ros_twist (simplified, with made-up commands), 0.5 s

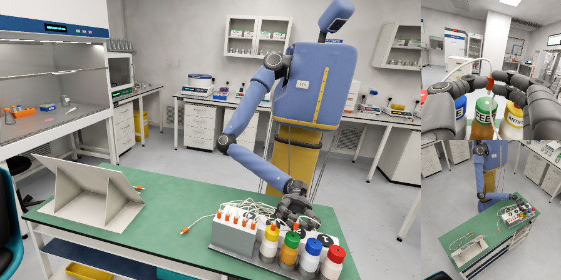R 906 15 196, 100 0 9, -1 -100 9, 5, tips 0 -16 159, 15 10 161, -15 13 161. Base. Camera 1560 -61 718, -86 -32 -38, -37 93 6

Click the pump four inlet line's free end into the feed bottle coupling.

twist: {linear: {x: 0.008, y: -0.004, z: -0.016}, angular: {x: 0.23, y: 0.67, z: 0.03}}
gripper: {position: 0.000}
thumb: {thumb_x: 0.000, thumb_y: 0.005, thumb_z: -0.004}
index: {index_x: 0.000, index_y: -0.006, index_z: -0.004}
middle: {middle_x: 0.000, middle_y: -0.004, middle_z: -0.002}
cmd_vel: {linear: {x: 0.000, y: 0.000}, angular: {z: 0.000}}
